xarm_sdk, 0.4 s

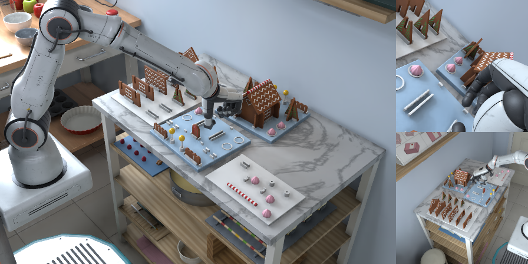R 618 -234 66, 4 0 -100, 97 23 4, 18, tips 24 39 154, 24 94 157, 9 62 105, -14 57 94, -31 55 85. Base. Camera -324 -1167 1031, 54 59 -61, 74 -67 1
arm.set_servo_cartesian([617.8, -234.0, 65.9, 177.5, 0.3, 103.4])
arm.set_gripper_position(110)
arm.move_thumb(24.4, 38.9, 154.5)
arm.move_index(24.0, 94.0, 156.9)
arm.move_middle(8.9, 61.7, 105.3)
arm.move_ring(-14.2, 57.0, 93.6)
arm.move_little(-30.6, 55.1, 84.5)
base.move(0.0, 0.0, 0.0)

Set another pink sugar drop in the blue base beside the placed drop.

arm.set_servo_cartesian([591.6, -327.1, 60.4, 177.7, -0.1, 108.6])
arm.set_gripper_position(109)
arm.move_thumb(24.2, 39.3, 154.5)
arm.move_index(24.0, 93.7, 156.8)
arm.move_middle(8.8, 62.0, 105.0)
arm.move_ring(-14.3, 57.7, 93.3)
arm.move_little(-30.3, 55.1, 84.7)
base.move(-0.1, 0.0, 0.0)
